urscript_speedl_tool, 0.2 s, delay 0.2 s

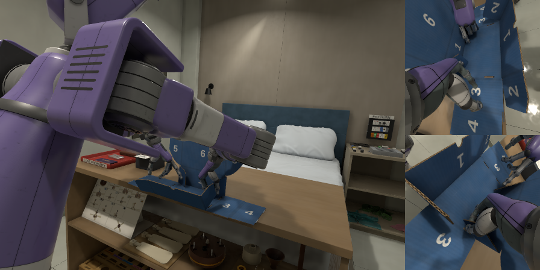R 71 361 868, 45 89 -1, -79 40 47, 0, tips 19 38 124, 21 53 120, 5 48 115, -11 109 120. L -176 336 969, -26 97 -1, -97 -26 -4, 77, tips 15 -11 124, 21 -57 125, 10 -149 107, -12 -68 122. Base. Camera 1192, 1 15 99, 100 -6 0

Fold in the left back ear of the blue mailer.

speedl(in_tool([0.000, 0.000, 0.000, 0.00, 0.00, 0.00]), a=5) # right
rq_move(255) # right
set_thumb([0.000, 0.000, 0.000]) # right
set_index([0.000, 0.000, 0.000]) # right
set_middle([0.000, 0.000, 0.000]) # right
set_ring([0.000, 0.000, 0.000]) # right
speedl(in_tool([0.003, 0.042, -0.008, 0.04, 0.00, 0.06]), a=5) # left
rq_move(44) # left
set_thumb([0.000, 0.000, 0.000]) # left
set_index([0.000, 0.000, 0.000]) # left
set_middle([-0.029, -0.027, -0.041]) # left
set_ring([0.000, 0.000, 0.000]) # left
set_base([0.000, 0.000, 0.00])
